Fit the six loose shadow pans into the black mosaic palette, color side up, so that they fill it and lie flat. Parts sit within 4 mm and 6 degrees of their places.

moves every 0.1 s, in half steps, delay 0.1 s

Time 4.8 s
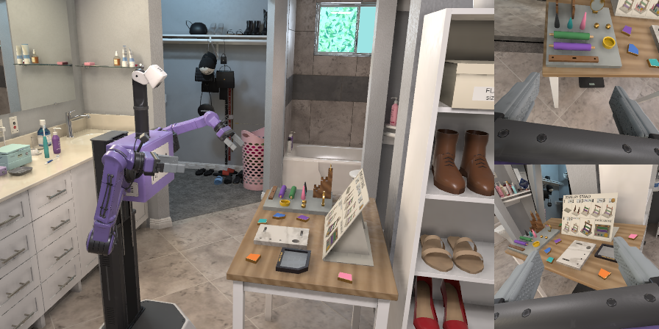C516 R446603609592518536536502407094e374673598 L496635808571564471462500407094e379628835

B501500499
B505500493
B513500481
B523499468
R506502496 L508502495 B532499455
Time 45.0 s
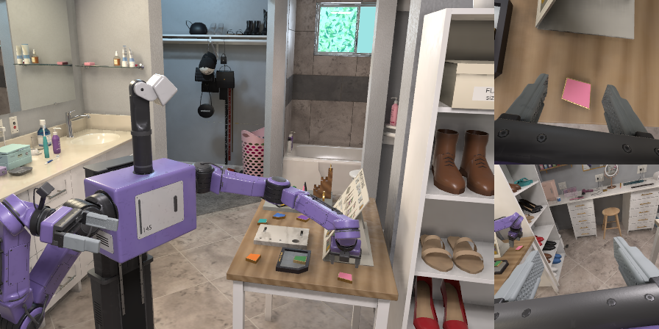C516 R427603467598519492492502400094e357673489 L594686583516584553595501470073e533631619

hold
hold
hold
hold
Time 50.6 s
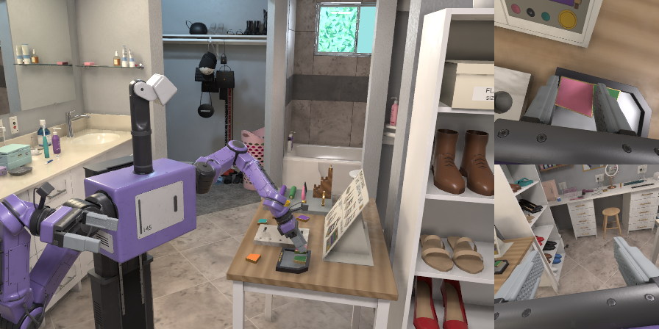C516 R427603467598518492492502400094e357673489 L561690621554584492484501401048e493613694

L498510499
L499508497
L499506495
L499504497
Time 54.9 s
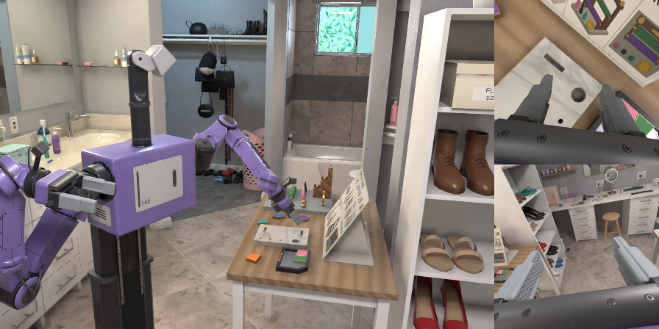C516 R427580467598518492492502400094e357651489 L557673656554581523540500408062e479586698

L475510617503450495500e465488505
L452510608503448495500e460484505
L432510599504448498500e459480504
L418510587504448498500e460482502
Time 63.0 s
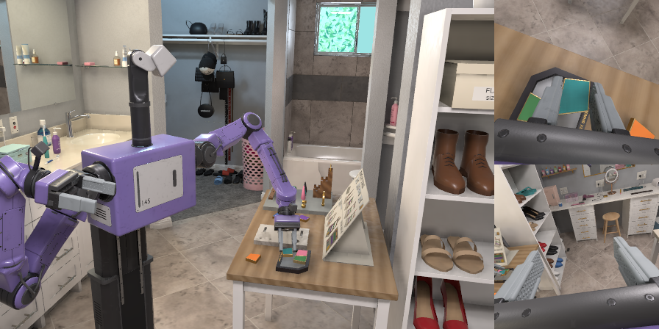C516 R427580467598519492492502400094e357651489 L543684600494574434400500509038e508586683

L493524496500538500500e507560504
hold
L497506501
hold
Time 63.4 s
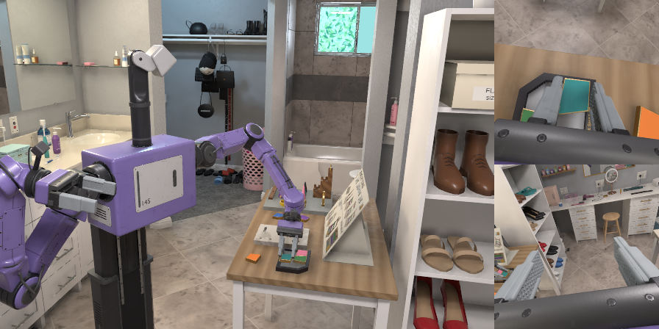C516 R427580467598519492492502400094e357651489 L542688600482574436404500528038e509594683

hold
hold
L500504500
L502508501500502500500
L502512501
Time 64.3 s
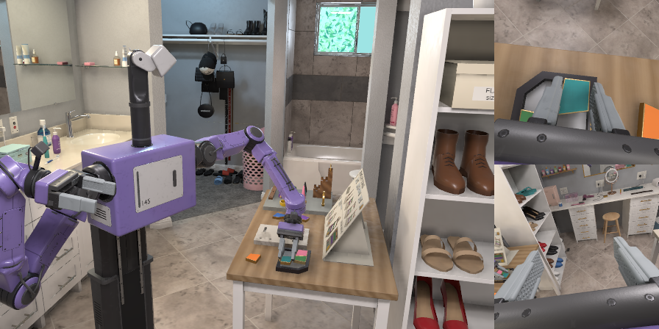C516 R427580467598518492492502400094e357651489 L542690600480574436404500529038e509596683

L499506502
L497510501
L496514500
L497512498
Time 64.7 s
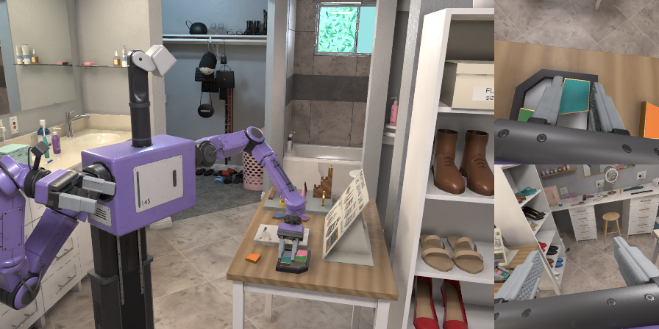C516 R427580467598518492492502400094e357651489 L542692600481575436404500529038e510597683

L498508499
hold
L500502500500500500510
L500502500500500500508
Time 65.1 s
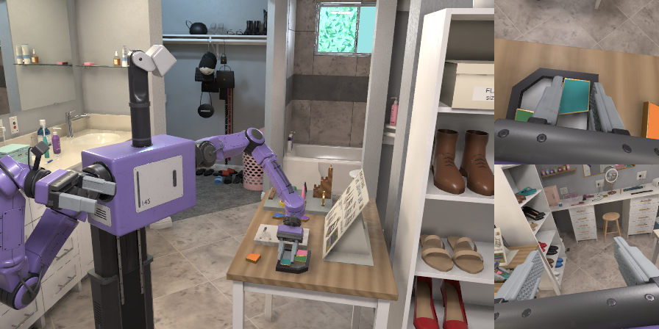C516 R427580467598518492492502400094e357651489 L542693600481574436404500529038e510598683

hold
hold
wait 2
L500486500
L500472500500498500500
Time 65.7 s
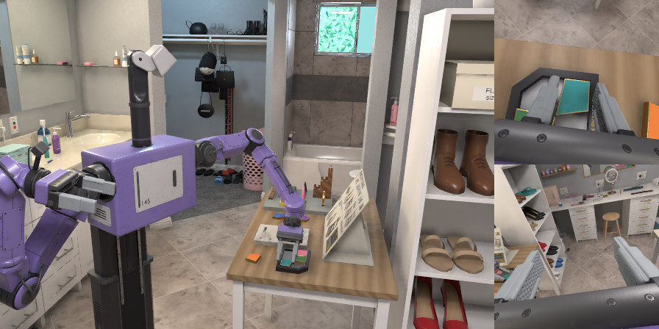C516 R427580467598518492492502400094e357651489 L542693600480574436404500529046e510598683

L502460501500484500500
L504454505500470500528
L505450515500458500500
L508448526500450500500
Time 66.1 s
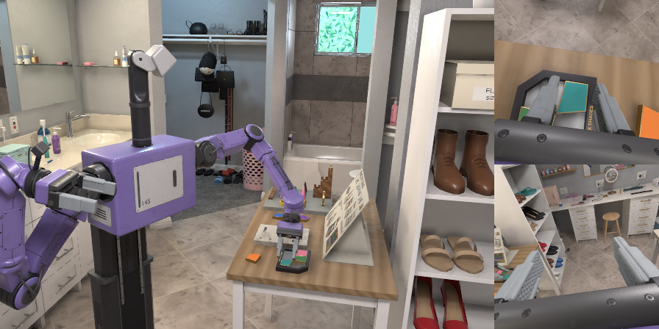C516 R427580467598518492492502400094e357651489 L543687600486575435402500521063e508589684

L509450540500448500500
L509456553500448500500
L509464565498448499500
L510474572498448499500
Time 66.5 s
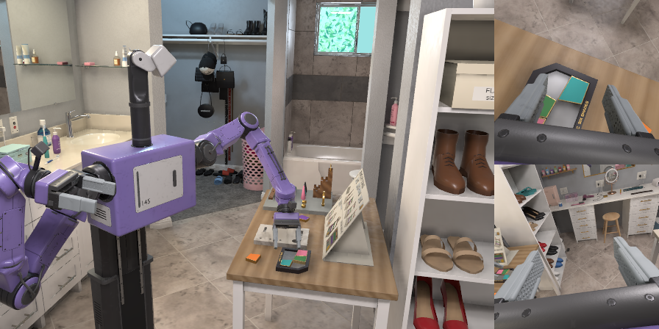C516 R427580467598518492492502400094e357651489 L544680606505575434400500493074e500577686

L509482577498448499500
L508488578499448502500
L509494581499448502500
L509496581500448500500
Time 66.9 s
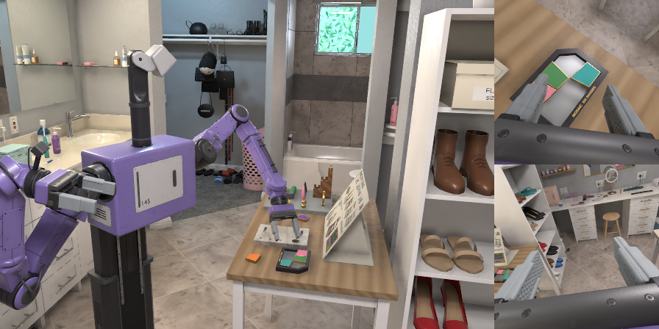C516 R427580467598518492492502400094e357651489 L545677618523574437406500466074e489573690

L507498580500448500500
L506500582500448500500
L506500582500448500500
L507500585500448500500
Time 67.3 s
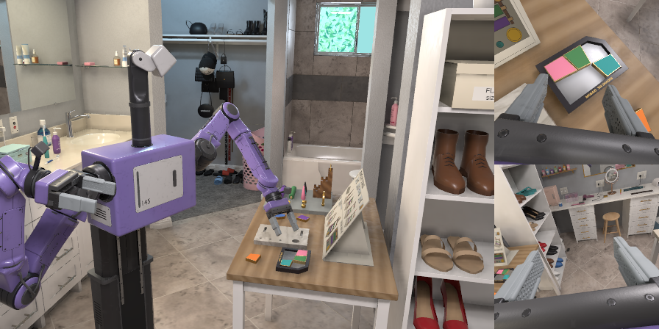C516 R427580467598518492492502400094e357651489 L547676631540574446419500441074e479573694

L507500585500448500500
L505500584500448500500
L505502584500448500500
L505502584500448500500
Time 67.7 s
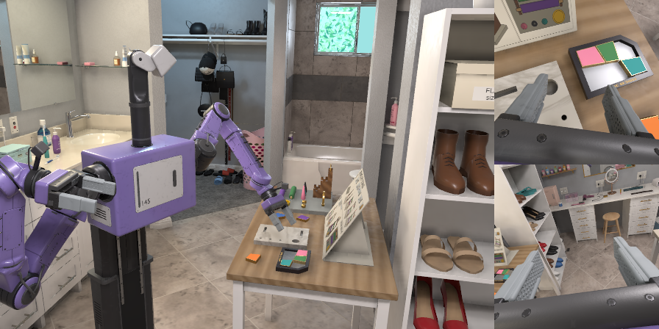C516 R427580467598518492492502400094e357651489 L548676644553574459439500421074e469574696

L504500585500448500500
L504500585500448500500
L503500587500448500500
L503500587501448498500e463510504
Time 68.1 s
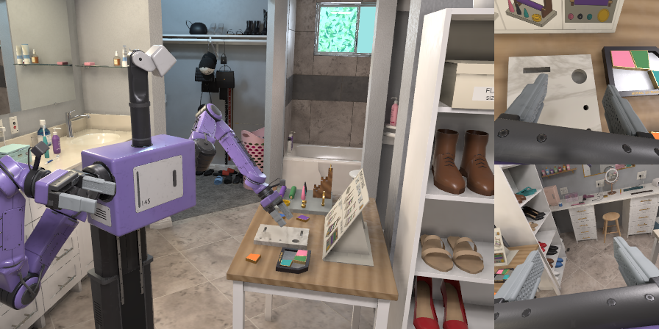C516 R427580467598518492492502400094e357651489 L548676657563574475463500407074e462575697

L503500587501448498500e468508503
L502500586501448498500
L502500586500448500500
L501500588500446500500
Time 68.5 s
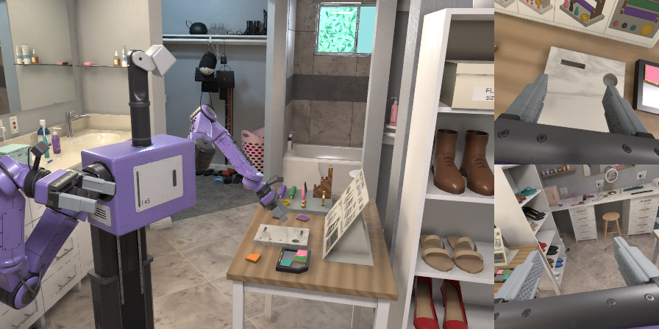C516 R427580467598518492492502400094e357651489 L549676671568573493490500400074e457577698

L499502587500446500500
L499504587500446500500
L499506587501448498500
L497510586501448498500
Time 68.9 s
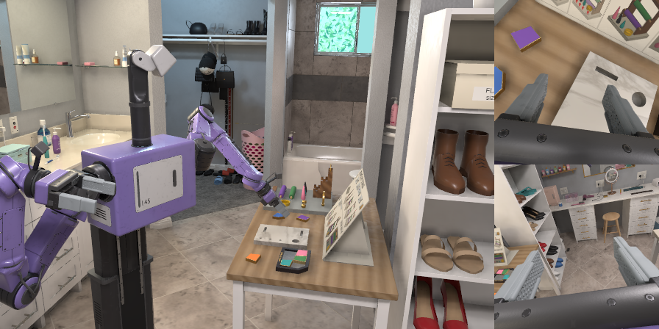C516 R427580467598518492492502400094e357651489 L549677684567573513519500402074e455579698

L498512584500448500500e513514505
L496514583500448500500e520512505
L496516583500448500500
L496520583502448501500
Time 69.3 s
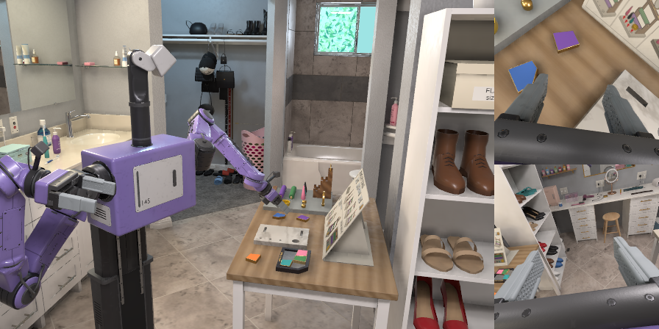C516 R427580467598518492492502400094e357651489 L549679697561573530545499411074e457581699

L496522580502448501500
L493524577502448501500
L494524568501448498500
L493524561501448498500
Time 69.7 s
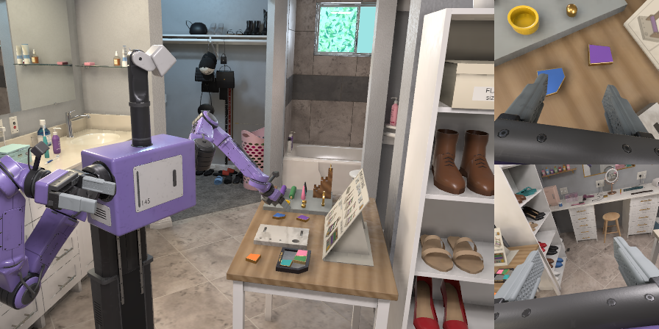C516 R427580467598518492492502400094e357651489 L548682710550573546568500427074e462585700

L494522552501448498500
L492518542502450501500
L493512528502462501500
L497506514
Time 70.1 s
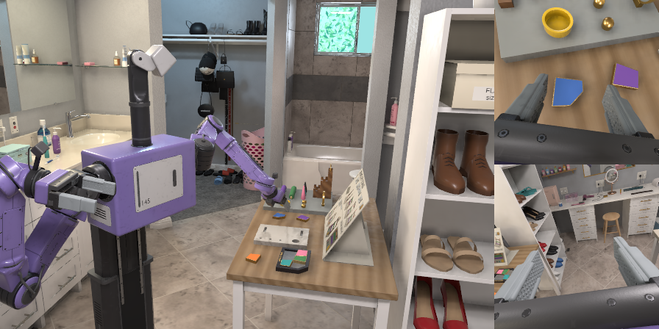C516 R427580467598518492492502400094e357651489 L547686718536573559585500448074e468589700

hold
hold
hold
hold
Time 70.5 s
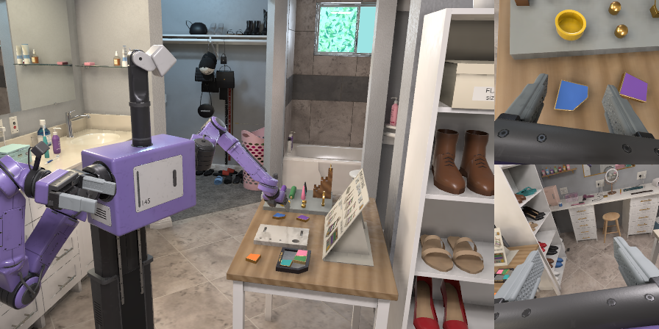C516 R427580467598518492492502400094e357651489 L546686719532572561589500454074e469589700

L506524510e514506499
L510546519e529518498
L510558522e539524497
L510552515
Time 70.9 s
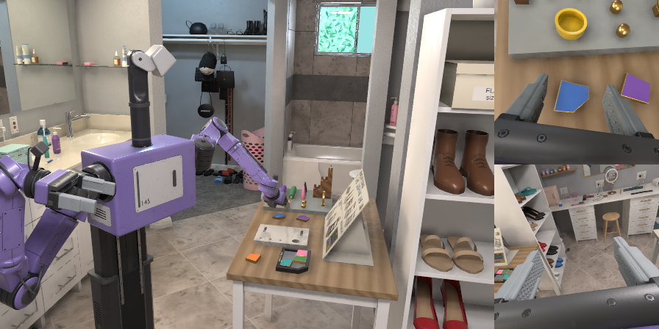C516 R427580467598518492492502400094e357651489 L547690721532572561589500454074e473591700

L505534507
hold
L500506500
hold
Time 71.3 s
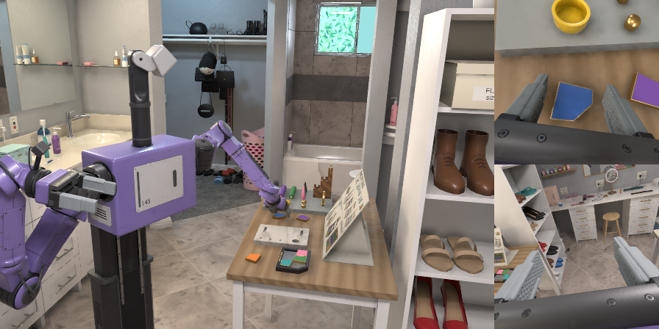C516 R427580467598519492492502400094e357651489 L548696722532572561589500454074e476593699

hold
hold
L500500500500500500470
hold
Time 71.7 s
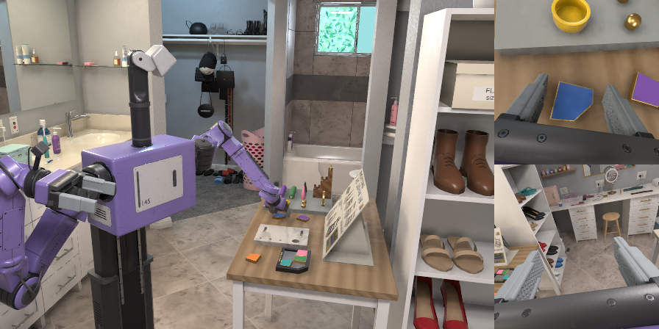C516 R427580467598519492492502400094e357651489 L548696722532572561589500454060e476593699

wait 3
L500500500500500500493
hold
hold
L500486500
L499470497
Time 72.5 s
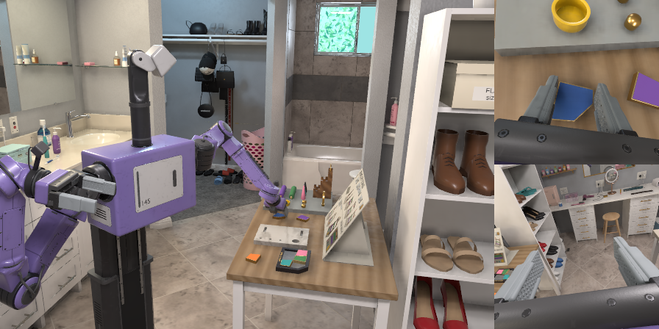C516 R427580467598518492492502400094e357651489 L548695722532572561589500454049e475593699

L499444490500498500500
L500422475498496499500
L502414444500494500500
L505418411500494500500
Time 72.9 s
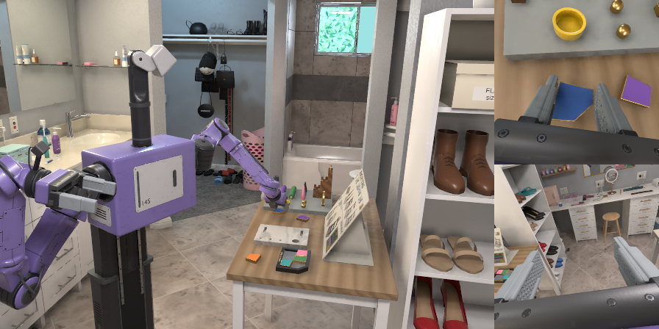C516 R427580467598518492492502400094e357651489 L548685719531573561589500455049e471589700

L508436380500494500500e519478495
L508456364e544488491
L510476354500494500500
L509488351
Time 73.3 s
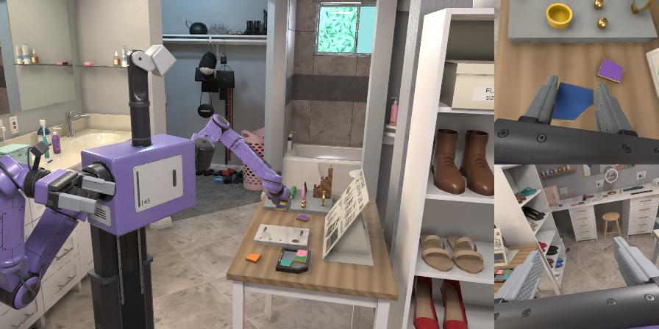C516 R427580467598518492492502400094e357650490 L549677700530573562591500458049e475586699

L509496351500494500500
L507498350500494500500
L507500350500494500500
L507500350500494500500
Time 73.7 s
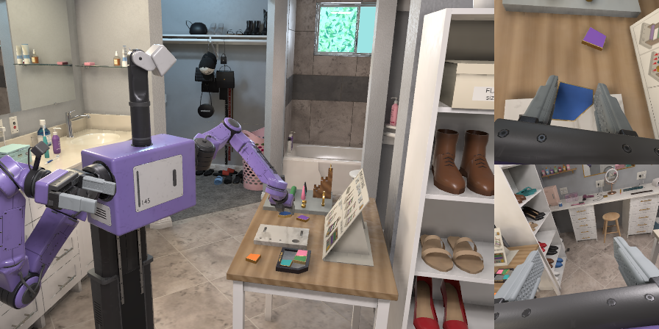C516 R427580467598518492492502400094e357650490 L551676677528572563592500460049e489591695

L510500349500494500500
L508500348500494500500
L508500348499494502500
L507500350499494502500
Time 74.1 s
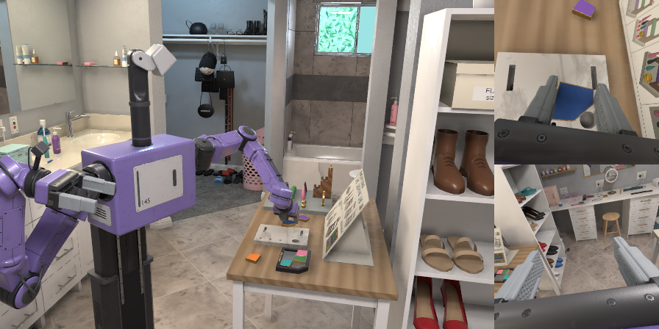C516 R427580467598519492492502400094e357650490 L552676653526572564593500463049e506599686

L507500350500494500500
L507500350500494500500e586550397
L507504350500494500500
L507512350
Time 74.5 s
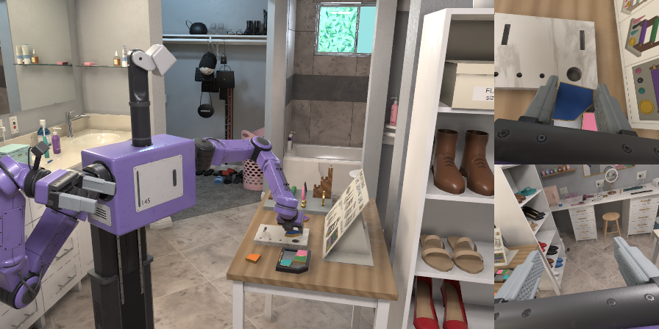C516 R427580467598519492492502400094e357650490 L554677630523572565594500467049e521607670

L507526354500494500500
L506540365
L505554395498494499500
L502562428
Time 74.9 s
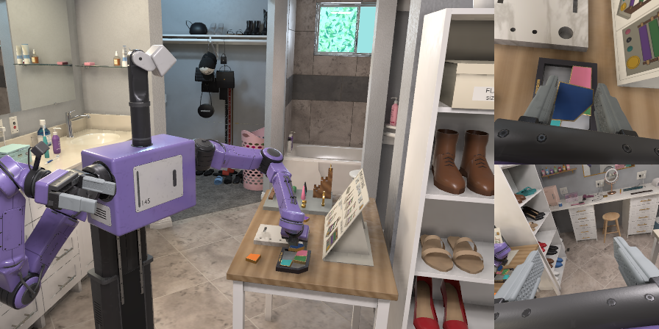C516 R427580467598519492492502400094e357650489 L555682609521572566595500470049e529613650

L501548462
L500530484
hold
L500504500
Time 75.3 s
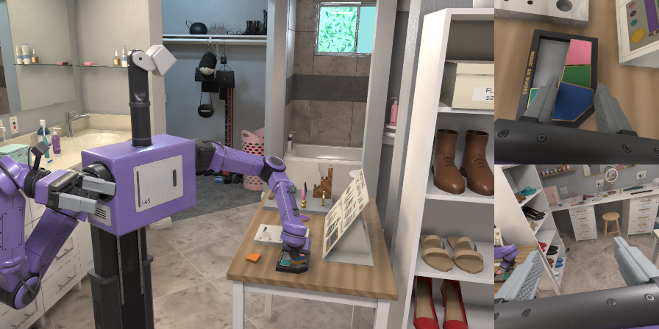C516 R427580467598519492492502400094e357650489 L555688604520573566596500471049e530618645

hold
hold
L504506498
L505510496500502500500
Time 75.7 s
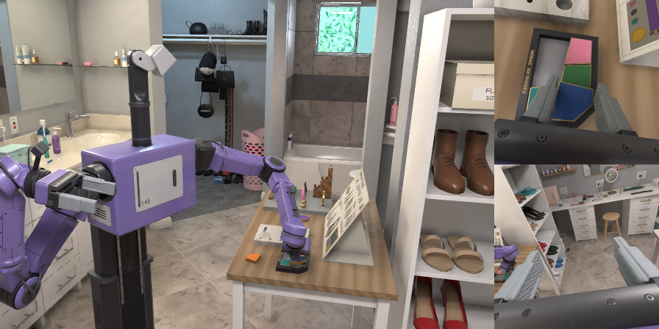C516 R427580467598518492492502400094e357651489 L555688604520573566596500471049e530618645

L503516495
L502516497
L499514502500502500500
L496508507
